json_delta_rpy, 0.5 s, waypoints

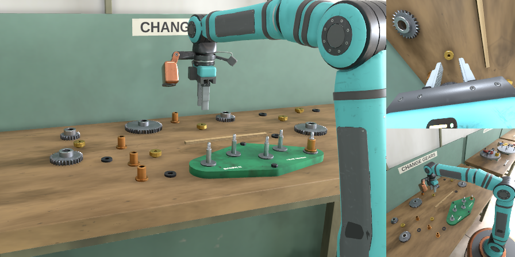R 736 -16 83, 0 0 -100, -95 30 0, 40. Base. Camera -344 660 408, 82 -49 -30, -51 -86 2

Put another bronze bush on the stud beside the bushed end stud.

{"arm": {"position": {"x": 97.1, "y": 36.0, "z": -27.7}, "rotation": {"roll": 0.0, "pitch": -0.3, "yaw": 15.0}}, "base": {"forward": 0.0, "left": 0.1, "turn_left": 0.0}}
